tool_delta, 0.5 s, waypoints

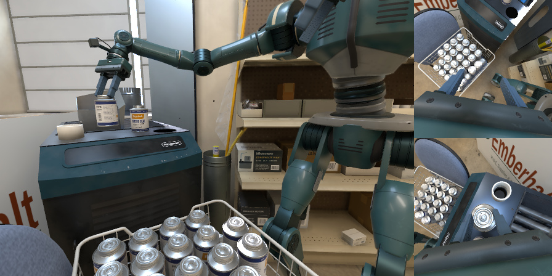R -335 -21 650, -19 87 -45, -93 -2 36, 44. L 182 -125 385, -44 86 26, 50 0 87, 80. Camera 941, 0 20 98, 100 1 0

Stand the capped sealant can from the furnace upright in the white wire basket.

R558313532488502523490 L500500500
